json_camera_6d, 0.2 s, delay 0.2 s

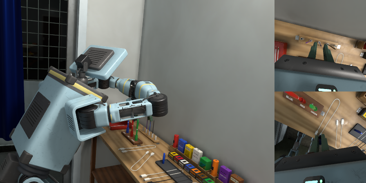R -19 168 1504, -9 97 21, 93 16 -33, 9. L 92 197 1728, 21 91 36, 46 23 -86, 22. Base. Camera 678, 9 -97 -21
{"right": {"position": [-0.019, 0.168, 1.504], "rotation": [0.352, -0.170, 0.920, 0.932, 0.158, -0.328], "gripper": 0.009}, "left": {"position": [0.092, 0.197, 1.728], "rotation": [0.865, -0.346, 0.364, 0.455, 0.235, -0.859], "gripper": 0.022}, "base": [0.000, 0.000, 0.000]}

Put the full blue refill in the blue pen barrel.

{"right": {"position": [-0.019, 0.168, 1.504], "rotation": [0.352, -0.170, 0.920, 0.932, 0.158, -0.328], "gripper": 0.000}, "left": {"position": [0.097, 0.211, 1.733], "rotation": [0.865, -0.347, 0.363, 0.455, 0.236, -0.859], "gripper": 0.022}, "base": [0.000, 0.000, 0.000]}
